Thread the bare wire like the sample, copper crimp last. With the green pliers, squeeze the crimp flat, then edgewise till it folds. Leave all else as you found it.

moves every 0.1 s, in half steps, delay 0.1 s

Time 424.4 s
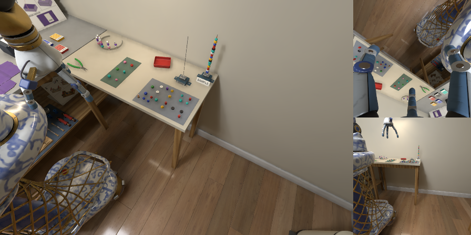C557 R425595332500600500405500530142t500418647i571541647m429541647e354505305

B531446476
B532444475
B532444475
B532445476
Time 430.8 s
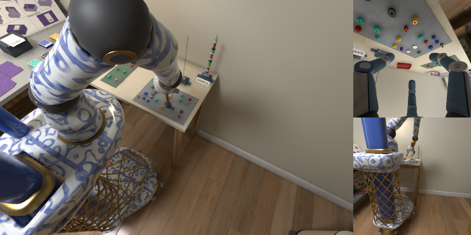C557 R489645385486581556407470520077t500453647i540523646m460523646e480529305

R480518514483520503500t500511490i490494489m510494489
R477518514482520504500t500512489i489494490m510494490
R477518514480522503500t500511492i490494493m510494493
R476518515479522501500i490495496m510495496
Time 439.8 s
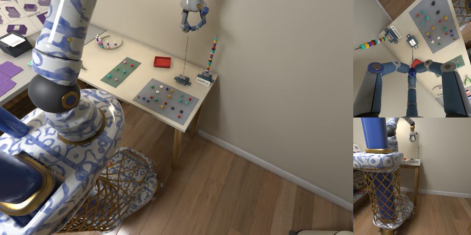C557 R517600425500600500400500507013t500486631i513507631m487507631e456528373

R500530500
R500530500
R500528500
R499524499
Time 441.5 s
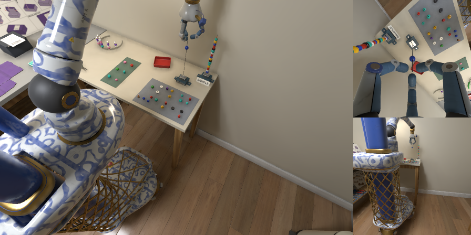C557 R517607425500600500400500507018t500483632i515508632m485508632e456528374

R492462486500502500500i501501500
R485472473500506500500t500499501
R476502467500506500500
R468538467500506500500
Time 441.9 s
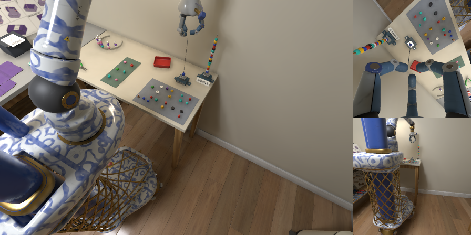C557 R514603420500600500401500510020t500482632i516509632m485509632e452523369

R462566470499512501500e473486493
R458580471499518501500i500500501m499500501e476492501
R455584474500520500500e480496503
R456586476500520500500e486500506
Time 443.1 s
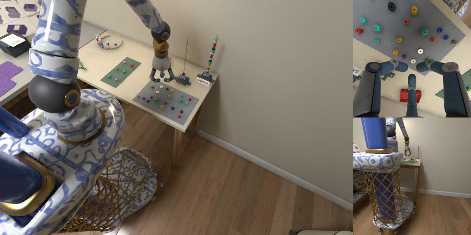C557 R488656404500600500410500544021t500482633i516509633m484509633e448527376

R473554487500510500500
R483536491500506500500e506516514
R492518494e503510509
Re500502500
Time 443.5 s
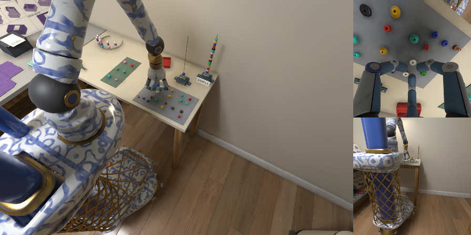C557 R483667401500600499413500550021t500482633i516509633m484509633e450532381

hold
hold
R500500500
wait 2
R500510500
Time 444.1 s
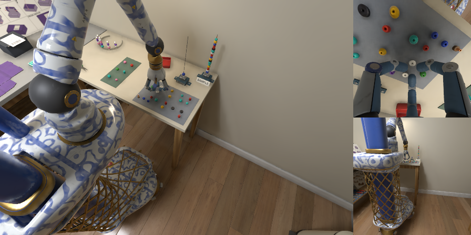C557 R482667401500600499413500550021t500482633i516509633m484509633e450532381

R499520501
R500524503
R500524500
R499522499
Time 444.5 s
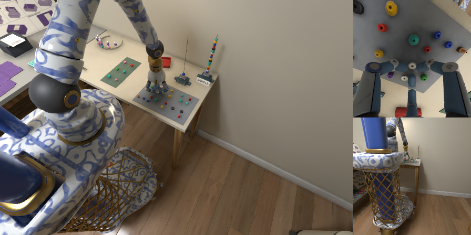C557 R482672401500600499413500550021t500482633i516509633m484509633e453536383

R500516500
hold
R500502500
hold
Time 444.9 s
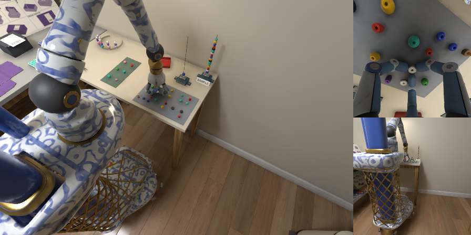C557 R482674401500600499413500550021t500482633i516509633m484509633e454537383

hold
Rt500503500i497498500m503499500
Rt500505500i495497500m505498500
R500502500t500505500
Rt500505500i495497500m505497500
Rt500501498i498499498m502499498
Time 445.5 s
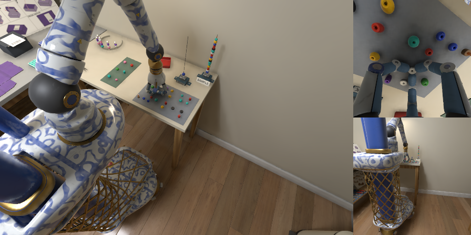C557 R482674401500600500413500550014t500485633i513507633m487508633e454537383

Rt500500498i498499498
hold
hold
hold
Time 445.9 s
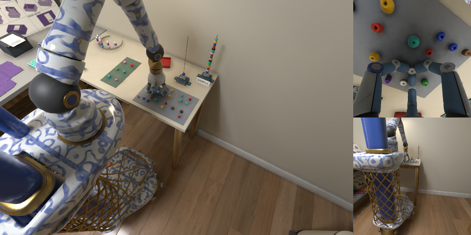C557 R482674401500600499413500550014t500485632i513507632m487508632e454537383

hold
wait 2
R501500499
R501494499
R500478500
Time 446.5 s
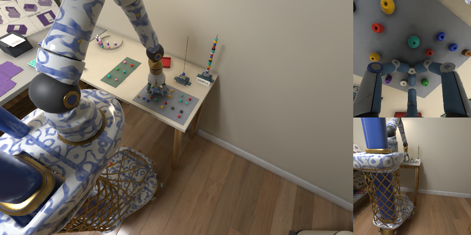C557 R482674401500600500413500550013t500485632i512507632m487508632e454537383

R500458500t500501500
R504444504500504500500e468466484
R510436510500508500500m501499500e465466484
R518428519500516500500e465468484
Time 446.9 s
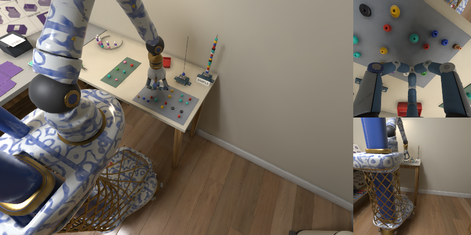C557 R483662402500600500415500552012t500485632i512507632m488507632e448530380

R525422523500524500500e465474484
R531414529500528500500m502499499e468478484
R534408531500530500500e475480486
R536404534500532500500t500501499e480484489
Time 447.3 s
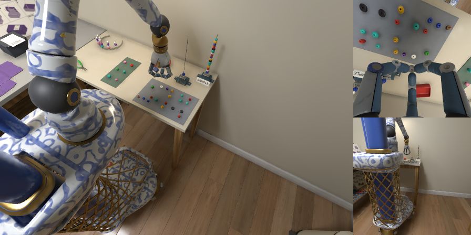C557 R489646407500600500425500566012t500485632i512507632m488507632e443526377

R536406534500532500500e486488491
R536406534500532500500e492494494
R537408531500534500500e497498497
R537416529500534500500e501502501
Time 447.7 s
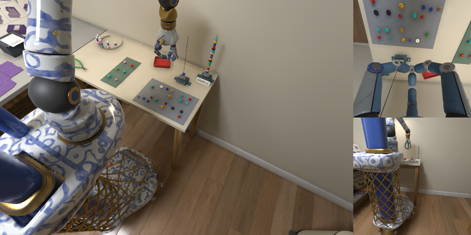C557 R497623416500600500446500584012t500485632i512507632m488507632e439522374

R535426527500534500500e507508507
R535434524500534500500e511512511
R539440523500530500500
R549444522500524500500
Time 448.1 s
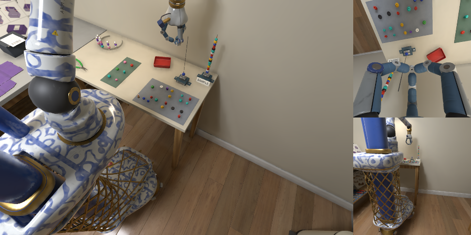C557 R505608421500600500468500595012t500485632i512507632m488507632e441524376

R558450522500518500500
R555468516501514501500
R542486509501510501500
R523496503501506499500
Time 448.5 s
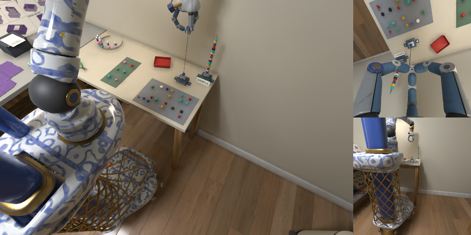C557 R515600425500600500479500598012t500485632i512507632m488507632e448529379

R507500501
hold
hold
hold
R500500500
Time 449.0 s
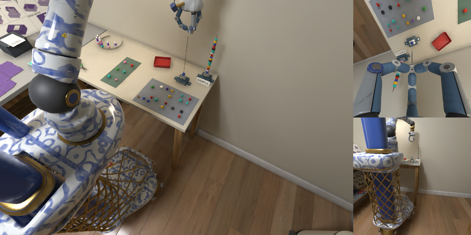C557 R517600425500600500480500598012t500485632i512507632m488507632e450531379

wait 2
R500512500
R500522500
R500528500
R500528500
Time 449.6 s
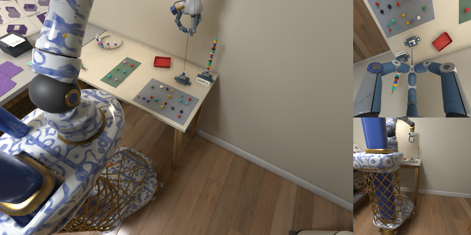C557 R517604425500600500480500598012t500485632i512507632m488507632e450531380

R500526500
R500524500
R500514500
hold
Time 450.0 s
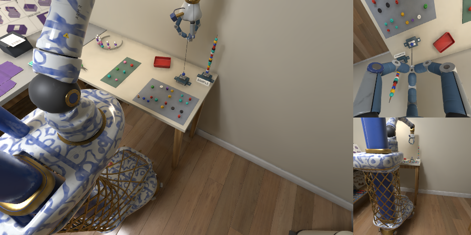C557 R517609425500600500480500598012t500485632i512507632m488507632e450532381

hold
Rt500501500
Rm501500500
R500498500t500499500i501500500m499500500
Rt500498500i501501500m499501500
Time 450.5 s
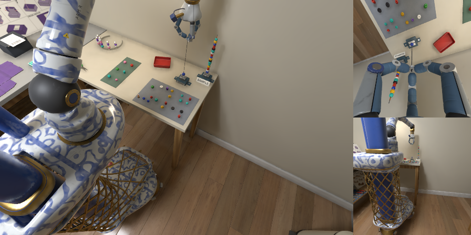C557 R517609425500600500480500598012t500485632i512507632m488507632e450532381

Rt500497500i502501500m498501500
Ri503502500m497502500
Rt500498500
R499492499
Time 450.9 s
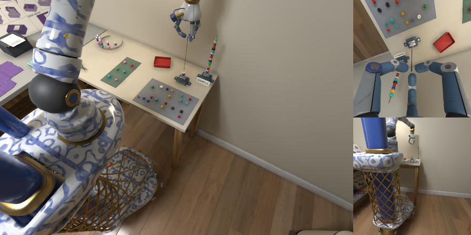C557 R517609425500600500480500598018t500482632i514508632m485509632e450532381

R499476499i502501500
R501464493m499500500
R506464480i501501501
R509478469499498501500
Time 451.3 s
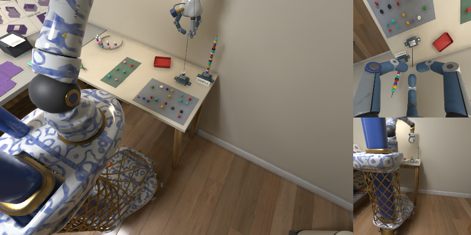C557 R518602423500600500480500598021t500482632i516509632m484509632e450530378

R509512460e499492493
R512546458500498500500e497496497
R512570458500494500500e504500499
R513582456500492500500e510506501
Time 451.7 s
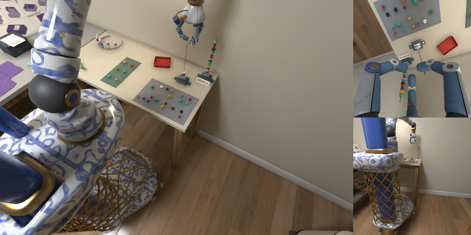C557 R520608416500600500478500598021t500482632i516510633m484509632e450529377

R512588458500494500500
R510588459499494499500
R510588459499494499500
R510590459500494500500
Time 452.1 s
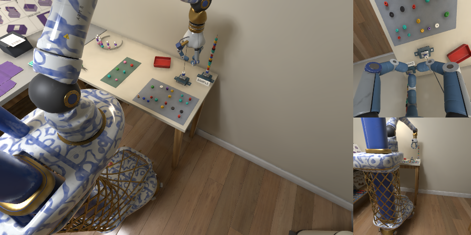C557 R522628406500600500473500596021t500482632i516510633m484509632e453531378

R510590462500496500500
R510588462501496499500e530530510
R509588460501494499500
R510584462499494499500
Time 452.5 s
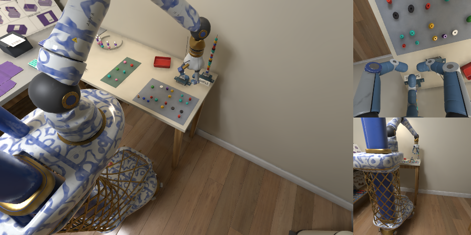C557 R525650397500600500469500595021t500482632i516510633m484509632e462539380

R509578466500496500500
R507568470500496500500
R506550477
R504530487
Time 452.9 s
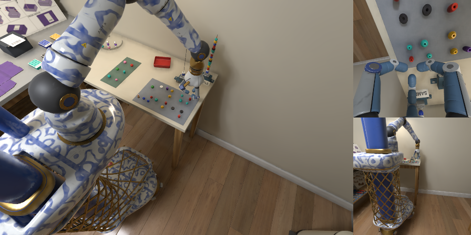C557 R527665390500600500466500594021t500482632i516510633m484509632e470545380

R500512494
hold
hold
hold
hold
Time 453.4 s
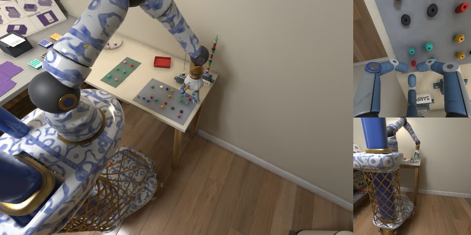C557 R527667390500600500466500594021t500482632i516510633m484509632e471546380

R497510503i499499499
R496520504t500504499i495497497m505497498
R497524503t500502501i498499500m502499501
R497524500t500503498i495497497m505497497
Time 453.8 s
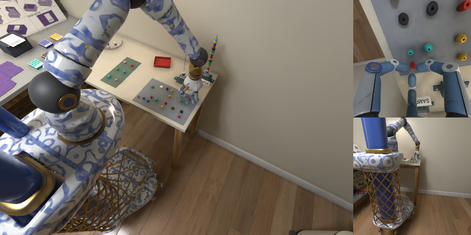C557 R526670390500600500466500594017t500483632i514508631m486508632e471547380

R500522500t500507496i490494494m510495494
R500516500t500500501i501500501m499501501
R500510500
Rt500497503i504503504m495502504
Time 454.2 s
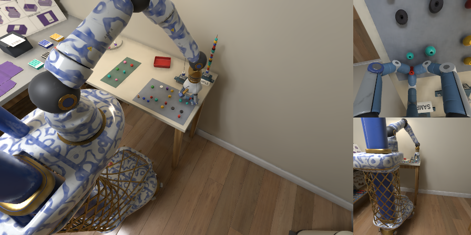C557 R526674390500600500466500594013t500485632i512507631m488507631e473550381

R500500500m497501502
Ri501501501
Rt500503500i498499500m502499500
R500502500t500506500i496497500m505497500
R500504500
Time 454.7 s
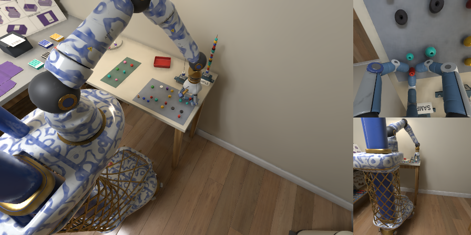C557 R526674390500600500466500594014t500485633i513508633m487508633e473550381

Rt500505500i496497500m505497500e497504506
Rt500501498i498499498m502499498
Ri497498497m503499497
hold
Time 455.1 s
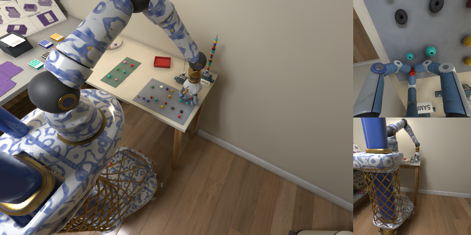C557 R526674390500600500466500594009t500488634i512507634m489506634e473551382

Ri497499498
Rm502499499
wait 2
Rt500503498i495498497m504497497
R500498500t500505497i493496495m507496495
R499482499
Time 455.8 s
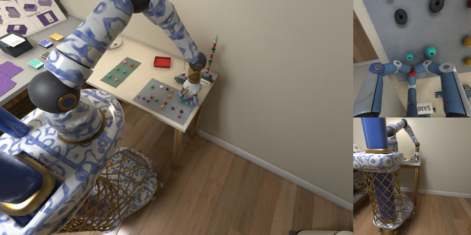C557 R526674390500600500466500594009t500488632i511506632m489506632e473551382

R500460500i493496496
R497434508m507496496
R496418518
R491410528e456456498
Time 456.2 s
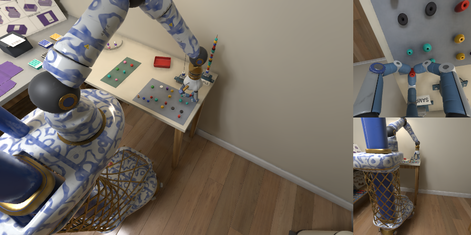C557 R526664392500600500466500594008t500488632i511506632m489506632e468543380

R493408535e455462500
R491406540e458464497
R490406541e462466493
R490406541e466470491
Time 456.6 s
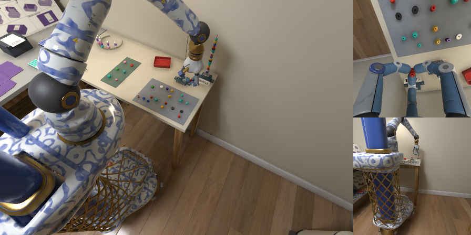C557 R524646398500600500466500594008t500488632i511506632m489506632e460536379

R490406541e469474491
R491406540e475478491
R491408542e479484493
R490408547e483488494
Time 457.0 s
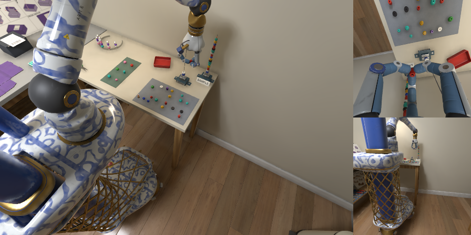C557 R522625407500600500466500594008t500488632i511506632m489506632e453530377

R488414548e487494498
R488422551e493500504
R488436551e499506507
R491460545e503512511
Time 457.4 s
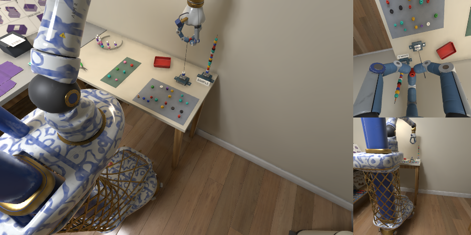C557 R519606417500600500466500594008t500488632i511506632m489506632e450528377

R493482535
R496494521
hold
hold
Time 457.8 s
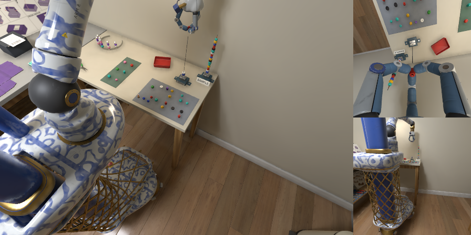C557 R517600425500600499466500594008t500488632i511506632m489506632e451531379

hold
hold
R501512499
R501524499
R500528500
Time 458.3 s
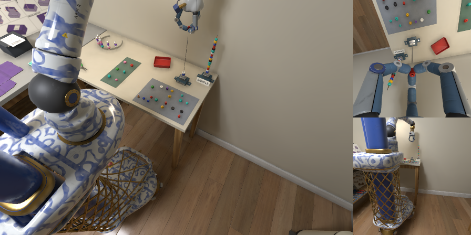C557 R517601425500600500466500594008t500488632i511506632m489506632e451531379

R499528499
R499528499
R500524500
R500514500
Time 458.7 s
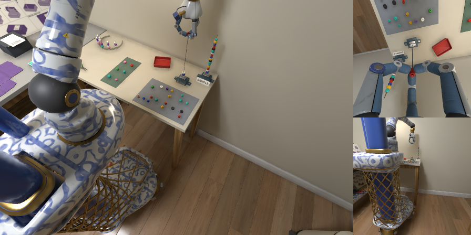C557 R517608425500600500466500594008t500488632i511506632m489506632e451532380

R500504500
hold
hold
Rt500503498i494498496m505497496
R500498500t500501499i498499499m502499499
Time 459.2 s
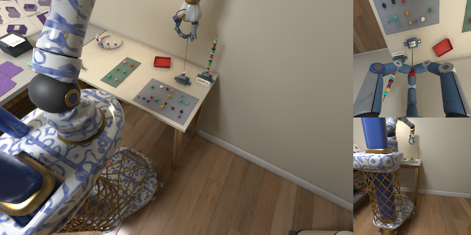C557 R517609425500600500466500594008t500488632i511506632m489506632e451532380

Rt500499500i501500500m499500500
R500498500t500499500i501500500m499501500
Rt500498500i502501500m499501500
Rt500498500i502501500m498501500
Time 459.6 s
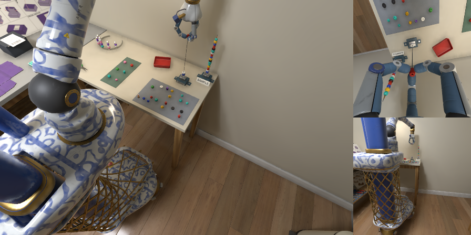C557 R517609425500600500466500594011t500487632i512507632m488507632e451532380

Rt500496500i503502500m497502500
R500494500
R500478500
R501464493t500499500i501501500
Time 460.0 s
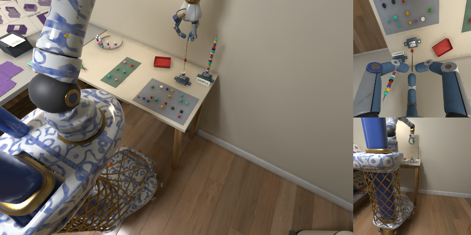C557 R517608425500600500466500594017t500483632i515508632m485508632e451532380

R509462477
R514476463500502500500
R512504458
R502534456500504500500
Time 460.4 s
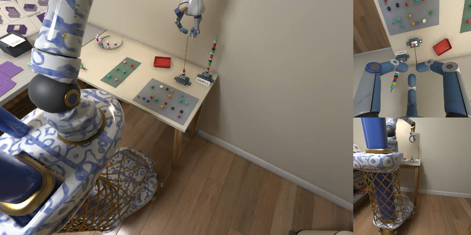C557 R519602419500600500467500594019t500482632i515509632m485509632e451528376

R489562457500506500500e484490496
R478580460500508500500e480494503
R473588464500508500500
R469590469500508500500
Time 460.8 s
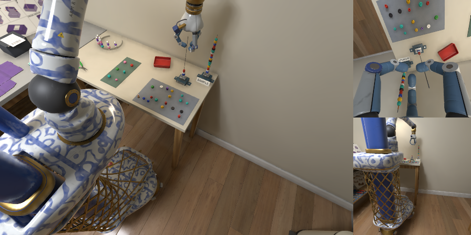C557 R517614411500600500471500596019t500482632i515509632m484509632e449527376

R468590470499508499500
R469588471499508499500
R468590473500508500500
R468590473500506500500e505520520
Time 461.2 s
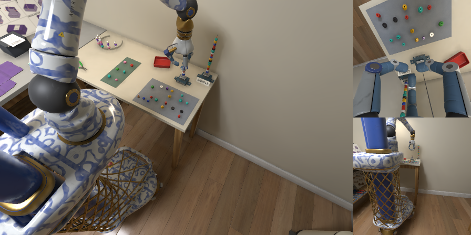C557 R510637404500600500477500597019t500482632i515509632m484509632e448528378

R468592473500506500500e510524521
R468590473500506500500e515526519
R471582473500506500500
R475570477500506500500
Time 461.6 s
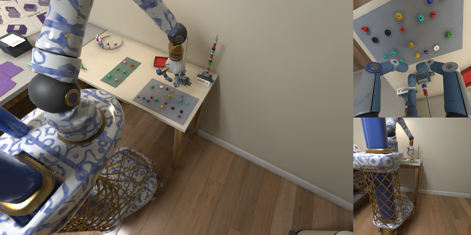C557 R502657397500600500482500598019t500482632i515509632m484509632e451534382

R482552484
R487534490500502500500
R494516494
R499502499
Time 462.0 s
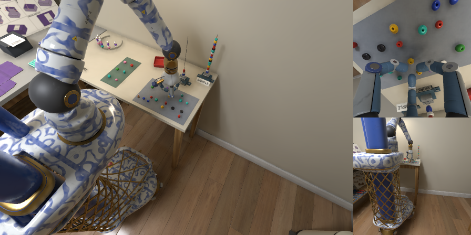C557 R499667394500600500485500599019t500482632i515509632m484509632e454537383

hold
hold
hold
R500510497
R503520494
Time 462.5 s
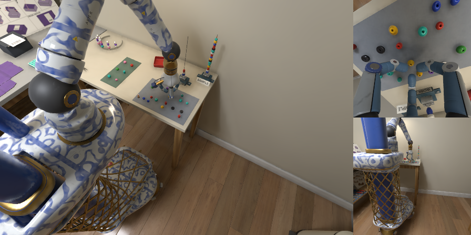C557 R499668394500600500485500599019t500482632i515509632m484509632e455538383

R504524496
R501526499
R500522500
R500516500
